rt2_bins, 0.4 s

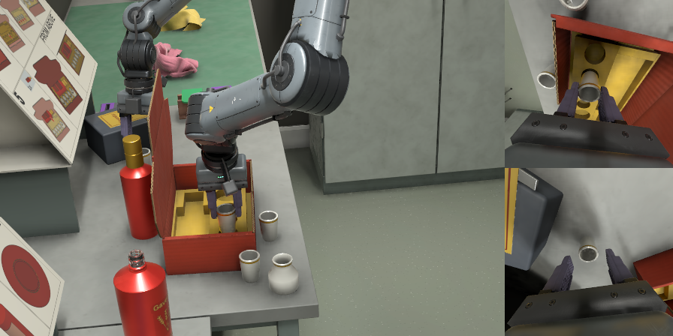R 496 -183 76, 6 20 -98, -97 26 0, 61. L 274 144 84, 1 -20 -98, 100 7 0, 38. Base. Camera 109 1569 954, 7 -88 -48, -100 -4 -7

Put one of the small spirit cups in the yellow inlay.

0 129 130 110 128 128 128 165 129 128 112 128 128 128 120 128 128 128
